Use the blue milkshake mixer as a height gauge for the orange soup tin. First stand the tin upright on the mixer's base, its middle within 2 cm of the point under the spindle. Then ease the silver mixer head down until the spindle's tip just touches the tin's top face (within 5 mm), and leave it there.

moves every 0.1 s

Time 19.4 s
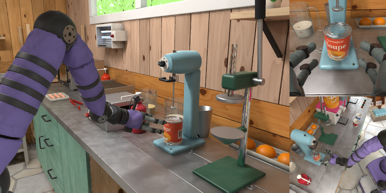C514 R509585481577536552556500417075t518455646i518546647m482546647r482454647e444497400

R494451497t500503500i500488500m500488500r500512500
R499450499t500504500i500488500m500488500r500512500
R501448500t500506500i500488500m500488500r500512500
R500449500t500511500i500488500m500488500r500512500
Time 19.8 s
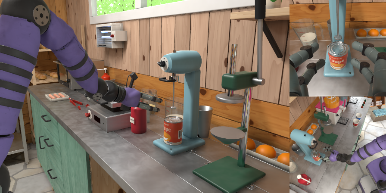C514 R508563480578535552556500417055t518460646i518532647m482532647r482469647e433489388

R499453500501500500500t500512500i500489500m500489500r500510500
R500459500t500512500i500495500m500495500r500505500
R501468500t500508500i500499500r500501500
R500479500t500508498i500486496m500486496r500515496
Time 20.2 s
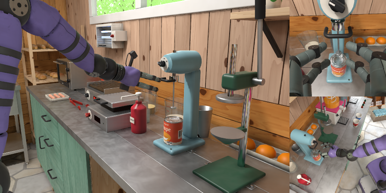C514 R507545480578535553556500417032t518475646i518523647m482523647r482477647e427486380

R500490501500500499500t500501500i500498500m500498500r500502500
Rt500502500i500497499m500497499r500503499
R500499500t500512497i500486495m500487495r500513495
Rt500502501i500503501m500504501r500496501
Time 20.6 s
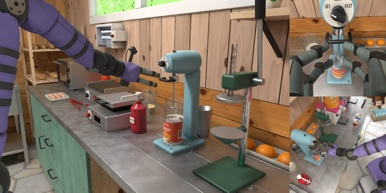C514 R507543481578534553556500417017t518481645i518514644m482514644r482486644e426486379

R501500500i500507502m500507502r500493502
R507501504
R513501508
R517502511
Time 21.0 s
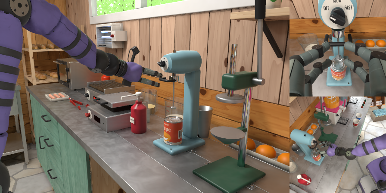C514 R510543482578534552556500417025t518479647i518520646m482520646r482480646e428487381

R517502512
R515504511
R512505508
R509506505
